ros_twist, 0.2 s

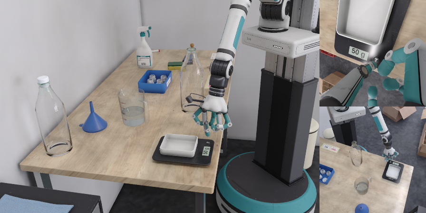R 670 266 64, 33 12 -94, -94 -6 -34, 20, tips 0 0 146, 25 -8 109, 16 22 108, -16 22 109, -26 -8 108. Camera 1359 1138 744, -43 -78 -45, -86 51 -6

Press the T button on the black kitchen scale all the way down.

twist: {linear: {x: -0.045, y: -0.018, z: 0.221}, angular: {x: 0.00, y: 0.00, z: 0.00}}
gripper: {position: 0.020}
thumb: {thumb_x: 0.000, thumb_y: 0.000, thumb_z: 0.000}
index: {index_x: 0.000, index_y: 0.000, index_z: 0.000}
middle: {middle_x: 0.000, middle_y: 0.000, middle_z: 0.000}
ring: {ring_x: 0.000, ring_y: 0.000, ring_z: 0.000}
little: {little_x: 0.000, little_y: 0.000, little_z: 0.000}
